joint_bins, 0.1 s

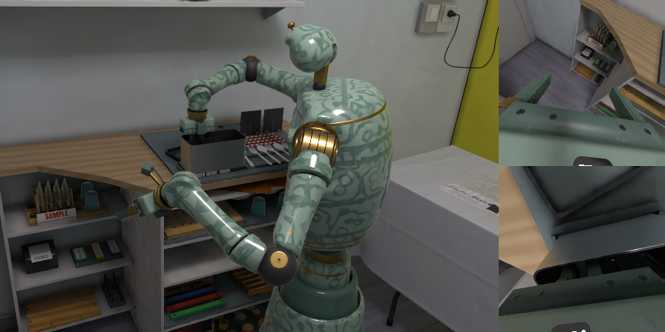R joints 109 36 -102 104 -115 99 -90, 487 -154 80, -1 0 -100, -80 -60 1, 16. L joints 17 52 -1 122 -138 69 160, 535 299 92, 71 -41 -57, -49 -87 1, 110. Torso joints 275. Base. Camera 103 1429 782, 11 -90 -42, -99 -15 7

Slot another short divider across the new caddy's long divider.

132 128 129 128 130 132 126 36 128 128 128 128 128 128 128 255 128 128 128 128
